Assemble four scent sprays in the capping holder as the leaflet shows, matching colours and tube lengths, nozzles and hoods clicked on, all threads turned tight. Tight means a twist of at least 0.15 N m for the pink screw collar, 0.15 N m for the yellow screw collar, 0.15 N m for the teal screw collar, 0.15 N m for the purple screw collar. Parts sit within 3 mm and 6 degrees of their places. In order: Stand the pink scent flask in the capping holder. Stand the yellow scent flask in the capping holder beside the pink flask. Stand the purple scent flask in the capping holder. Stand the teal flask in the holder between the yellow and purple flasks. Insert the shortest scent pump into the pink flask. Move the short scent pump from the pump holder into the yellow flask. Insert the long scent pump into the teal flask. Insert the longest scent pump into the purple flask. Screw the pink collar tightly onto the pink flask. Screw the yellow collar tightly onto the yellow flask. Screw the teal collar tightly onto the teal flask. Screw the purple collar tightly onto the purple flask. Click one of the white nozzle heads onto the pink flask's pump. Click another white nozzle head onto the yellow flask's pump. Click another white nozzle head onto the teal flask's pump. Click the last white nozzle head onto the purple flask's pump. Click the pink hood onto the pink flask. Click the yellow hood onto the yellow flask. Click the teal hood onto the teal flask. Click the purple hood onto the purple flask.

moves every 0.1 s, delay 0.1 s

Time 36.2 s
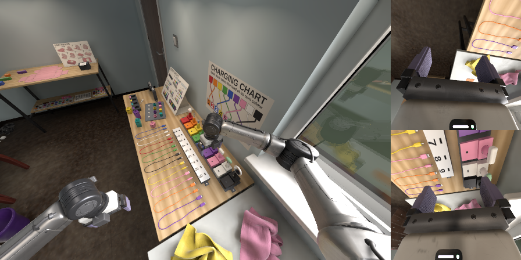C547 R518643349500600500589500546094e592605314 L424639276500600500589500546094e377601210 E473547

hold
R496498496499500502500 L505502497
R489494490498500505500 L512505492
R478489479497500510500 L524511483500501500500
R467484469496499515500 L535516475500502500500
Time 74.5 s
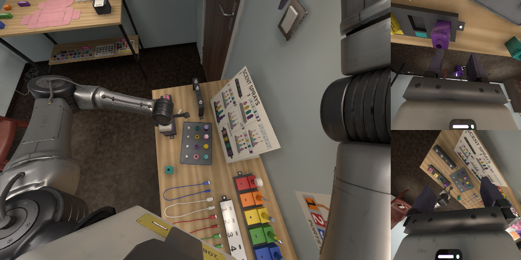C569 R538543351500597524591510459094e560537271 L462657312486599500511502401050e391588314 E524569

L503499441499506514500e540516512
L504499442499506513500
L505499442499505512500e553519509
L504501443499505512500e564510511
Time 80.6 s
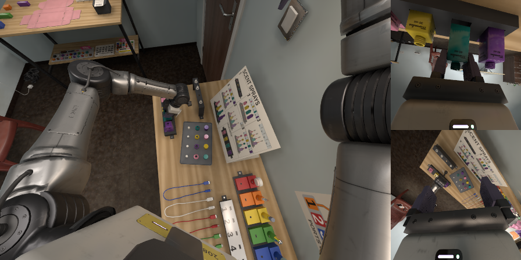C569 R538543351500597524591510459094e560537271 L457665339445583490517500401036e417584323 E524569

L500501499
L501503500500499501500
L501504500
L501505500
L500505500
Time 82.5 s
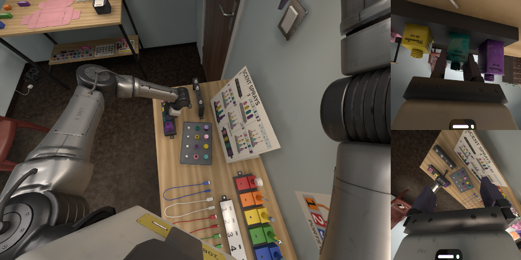C569 R538543351500597524591510459094e560537271 L458671339444582490518500402036e419588323 E524569

hold
hold
hold
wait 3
L500491500
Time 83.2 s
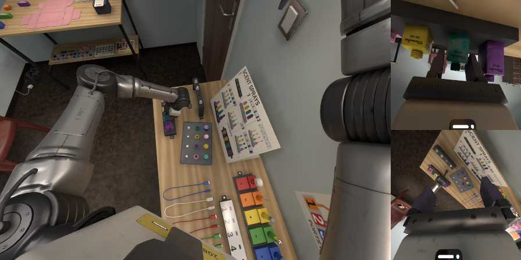C569 R538543351500597524591510459094e560537271 L458672339444582490518500402045e419588323 E524569

L500481500
L500472501501497499500
L500471500502494498500
L503479501502489496500
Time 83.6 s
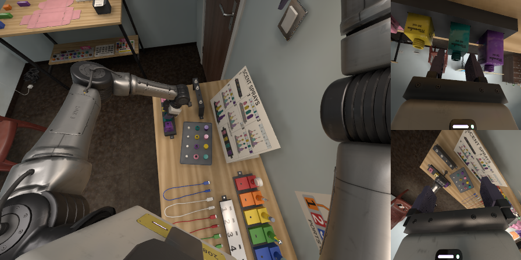C569 R538543351500597524591510459094e560537271 L458665339445583490519500402045e417584323 E524569

L505491504503485495483
L511502509503482495500e502500500
L516508515504482495500
L522514521504482494500
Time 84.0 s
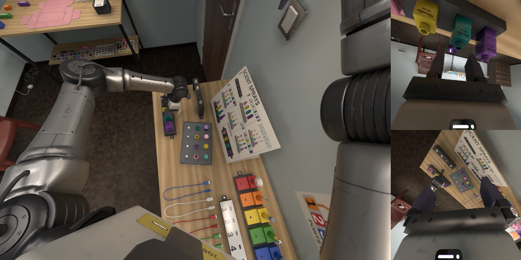C569 R538543351500597524591510459094e560537271 L460660341453587483538503407045e414582323 E524569

L525518525504482494500
L525521526504482494500
L524521524504483494500
L520519520504483494500
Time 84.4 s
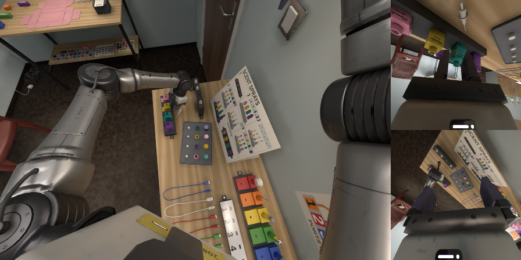C569 R538543351500597524591510459094e560537271 L470667350465591477561503421028e423588323 E524569

L515517514504482494500
L509517509505482495500
L504517504504484495500
L501516501503490497500
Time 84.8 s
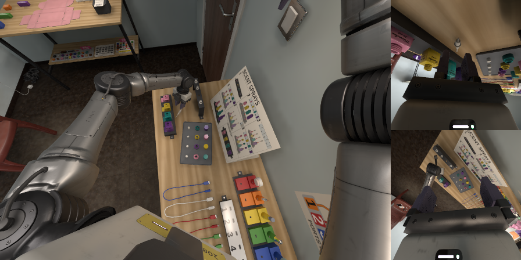C569 R538543351500597524591510459094e560537271 L476673356477594474577501436028e429594322 E524569

L500514500
L501509500
L501504500e502499500
Le501497501
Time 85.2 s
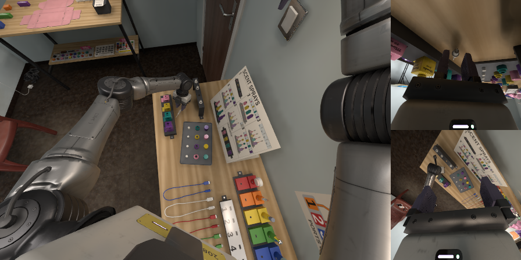C569 R538543351500597524591510459094e560537271 L477680357483595475584501446028e429598321 E524569

hold
hold
hold
L500507500500500499500
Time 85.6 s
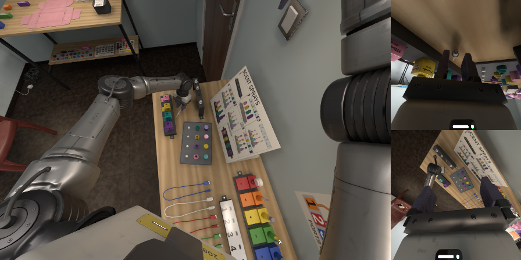C569 R538543351500597524591510459094e560537271 L477680357483596475584501446028e430597321 E524569

L500514501
L500516500
L500512500
L499507500
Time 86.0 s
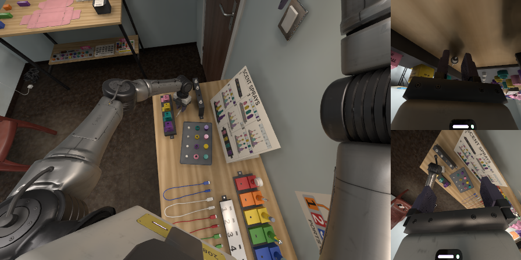C569 R538543351500597524591510459094e560537271 L477684357484596475584500446028e431600320 E524569

hold
hold
L501500500500500500472
hold
L500500500
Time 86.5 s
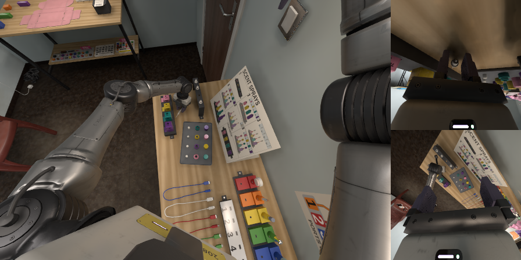C569 R538543351500597524591510459094e560537271 L477686357484596475584500446028e432601320 E524569

hold
hold
hold
hold
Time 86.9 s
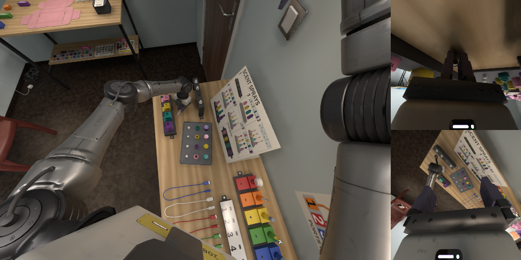C569 R538543351500597524591510459094e560537271 L477686357484596475584500446011e432601320 E524569

hold
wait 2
L500492500501500499500
L500484501503500498500
L500477503509500495500
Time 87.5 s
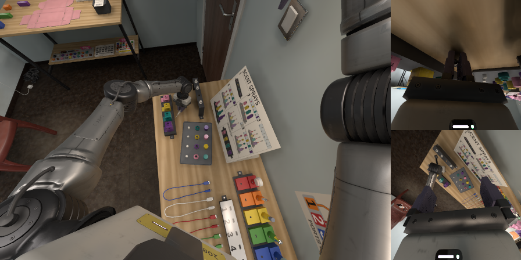C569 R538543351500597524591510459094e560537271 L477686357484596475584500446011e431600320 E524569

L502474503513500492500e467477504
L502472503515500490500e464476502
L502473503516500489500e465479500
L500476503516500489500
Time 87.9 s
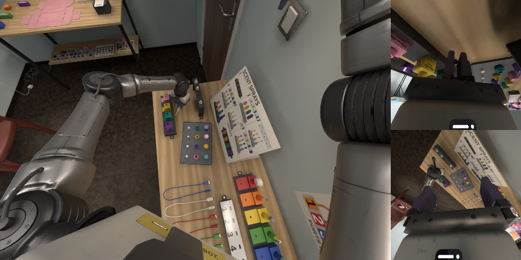C569 R538543351500597524591510459094e561537271 L477675358494600492584501446011e419592322 E524569

L498477504516500490500
L495478506516500490500
L493479508516500489500
L490482509516500489500
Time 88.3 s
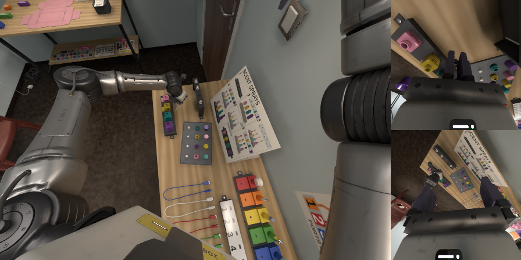C569 R538543351500597524591510459094e560537271 L477665360509598515584501446011e405586320 E524569

L487483509516500490500
L483485511516500490500
L480485512516500489500
L475486514516500490500
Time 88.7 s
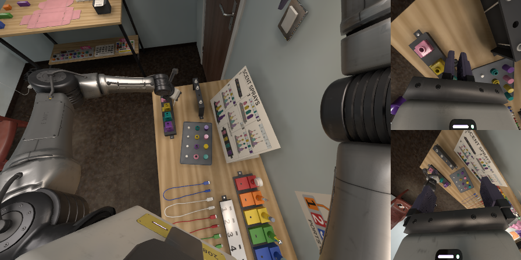C569 R538543351500597524591510459094e560537271 L471657364524590537584500446011e392584315 E524569

L472487515516500490500e469498481
L471489516516500490500
L473491515516500490500
L479494512517500490500
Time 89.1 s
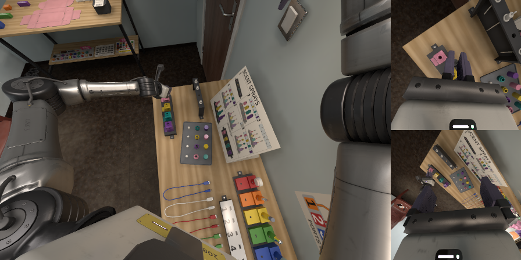C569 R538543351500597524591510459094e560537271 L461652370536575556584500446011e379584307 E524569

L485497509517500489500
L492503506516500490500
L496508504515500491500
L499512501510500494500
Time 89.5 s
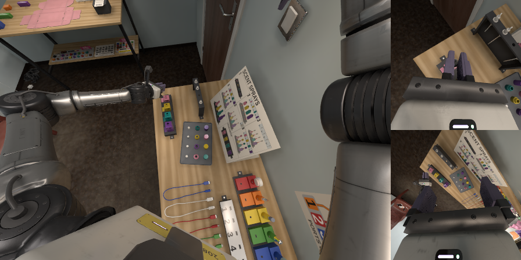C569 R538543351500597524591510459094e560537271 L454651374545554571584500446011e372591300 E524569

L500513500
L500508500
L500503501500500500500
hold
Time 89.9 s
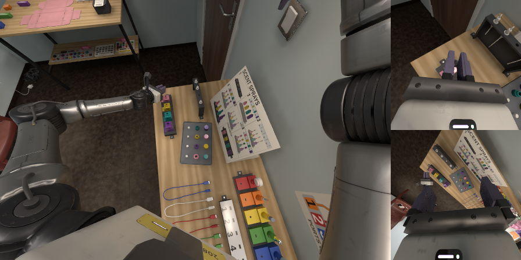C569 R538543351500597524591510459094e560537271 L454655375548545575584500446011e372598297 E524569

hold
L500507500501500500500
L500514500
L500519499501500500500
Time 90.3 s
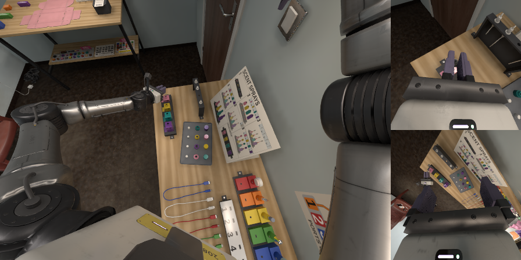C569 R538543351500597524591510459094e560537271 L453657375548545575584500446011e372599296 E524569

L500518500
L500517500
L500515500e505507500
L499512500e504505501
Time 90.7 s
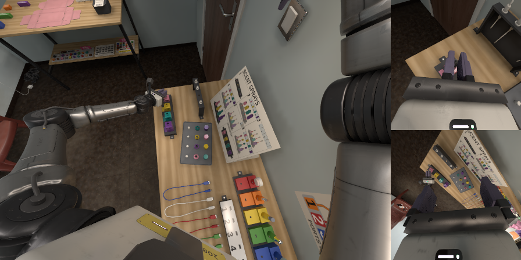C569 R538543351500597524591510459094e560537271 L454665375548544576584501446011e374605295 E524569

L500509500e503505500
L500506500e502504499
Le501502500
hold
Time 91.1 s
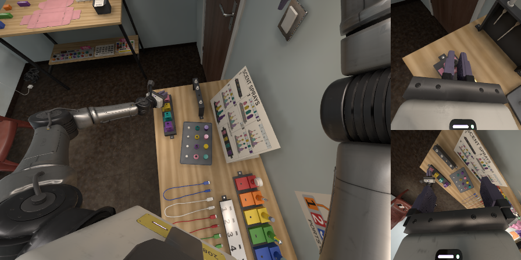C569 R538543350500597524591510459094e560537271 L453668375548544576584501446011e376607295 E524569

L500500500
hold
hold
L500500500500500500515
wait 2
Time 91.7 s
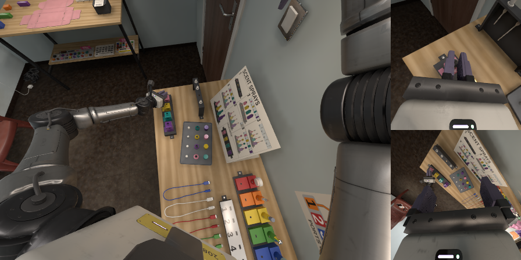C569 R538543351500597524591510459094e560537271 L454668375548544576584501446011e376607295 E524569

hold
hold
hold
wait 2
L500491500
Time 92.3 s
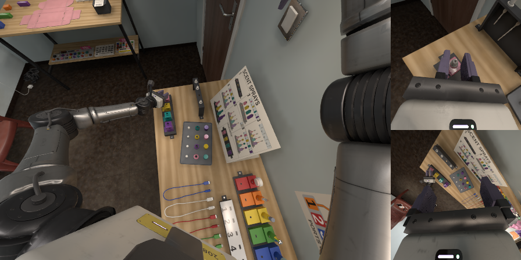C569 R538543351500597524591510459094e560537271 L453668375548544576584501446026e376607295 E524569

L500481500499500501503
L501476501496500503500
L505478502492501505500
L517481507488501507500
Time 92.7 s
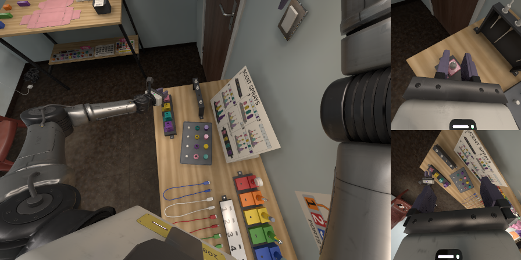C569 R538543351500597524591510459094e560537271 L454662375547547575584501446029e374601297 E524569

L528484512487501509500
L539484516487501509500
L545485518487501508500
L549486520485500509500
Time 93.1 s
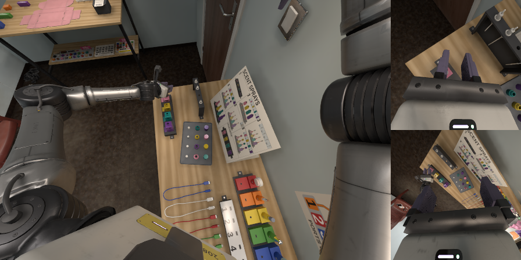C569 R538543351500597524591510459094e560537271 L464655379542563565583501445029e383589309 E524569

L549487520484500510500e563470534
L550485520485500510500e564474527
L549485520486500509500e565485520
L546489518486501509500e566495514
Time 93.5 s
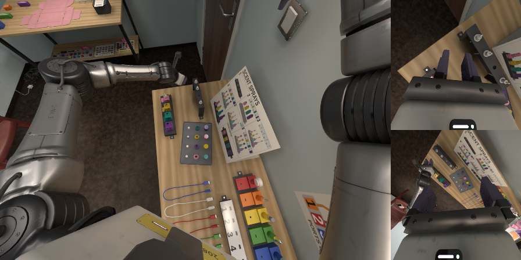C569 R538543351500597524591510459094e560537271 L481650386534579552583501444029e407578322 E524569

L542491516486501509500e568500509
L531500510486501509500
L518509504486500508500
L505516500491500506500
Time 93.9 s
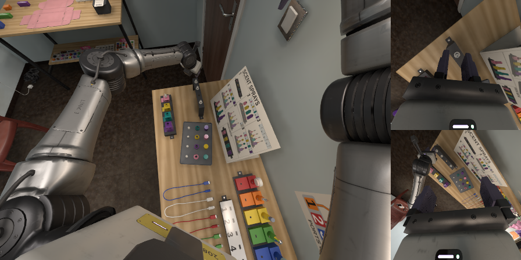C569 R538543351500597524591510459094e560537271 L500645394523591535582501443029e434578326 E524569

L501515499496500503500
L499511500
hold
hold
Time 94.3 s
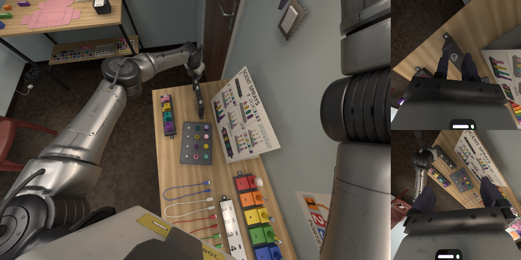C569 R538543351500597524591510459094e560537271 L503651394517596524582500442029e443582325 E524569

L500501500
hold
hold
L500508500
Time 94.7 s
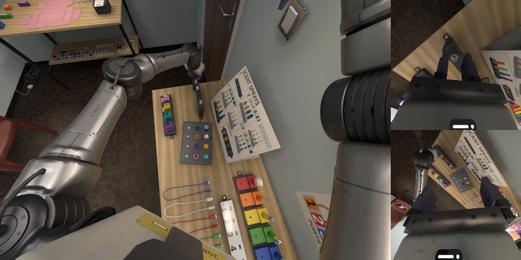C569 R538543351500597524591510459094e560537271 L503651394517596524582500443029e443583324 E524569

L500515500
L500519499
L500515499
L500509500
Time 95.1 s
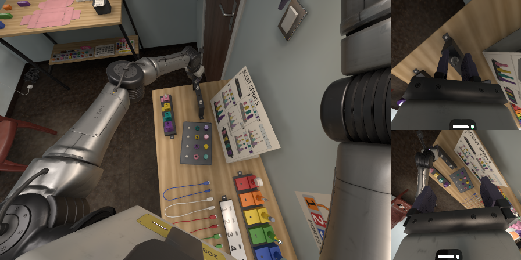C569 R538543351500597524591510459094e560537271 L503656394517596524582500443029e445586324 E524569

hold
hold
L500500500500500500472
hold
hold
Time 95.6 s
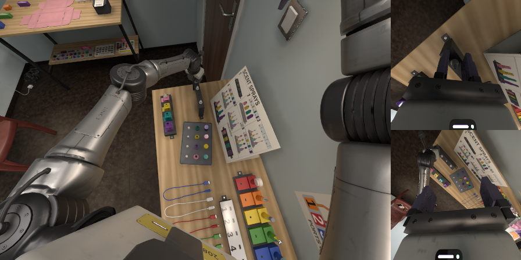C569 R538543351500597524591510459094e560537271 L503659394517596524582500443029e446587323 E524569

hold
hold
hold
hold
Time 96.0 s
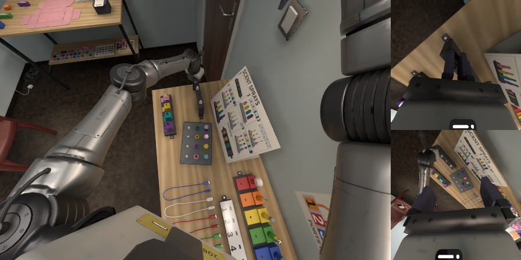C569 R538543351500597524591510459094e560537271 L503659394517596524582500443011e446587323 E524569

hold
L500491500
L500479500
L499465501e488476506
L499459500500501500500e487471506
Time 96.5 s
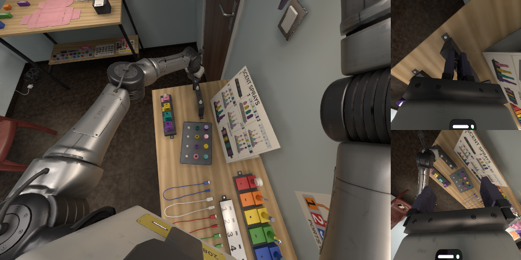C569 R538543351500597524591510459094e560537271 L503655394517596524582500443011e444585324 E524569

L494462496500504500500
L487472489500508500500
L473486478500509500500
L462496469499509500500
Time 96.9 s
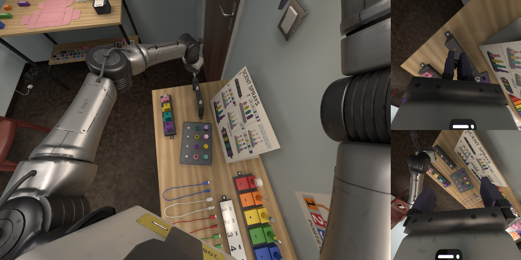C569 R538543351500597524591510459094e560537271 L500640392518595524579501438011e435574326 E524569

L455504464499508500500
L455506463499508500500e440493488
L456506463499509500500e444493485
L455506464499509500500e446496482
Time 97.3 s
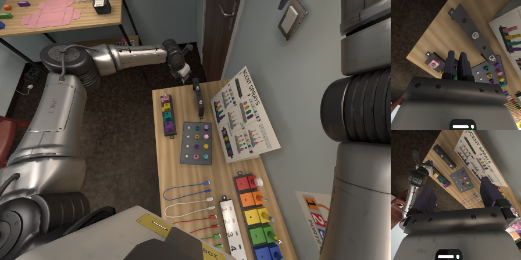C569 R538543351500597524591510459094e560537271 L486639380520595522572500430011e410571323 E524569

L454508464499509500500e447499478
L457510465500508500500e452500477
L466514472500509500500
L477520480499510500500
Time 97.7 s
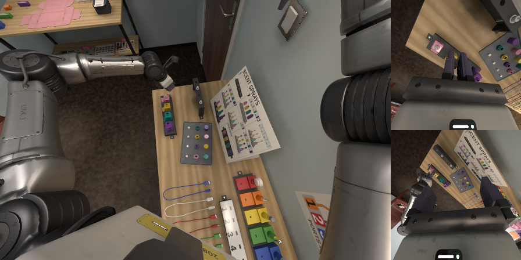C569 R538543350500597524591510459094e561537271 L465643364523595519561500421011e389570315 E524569

L489519490499507500500
L496516497
L500510500
hold
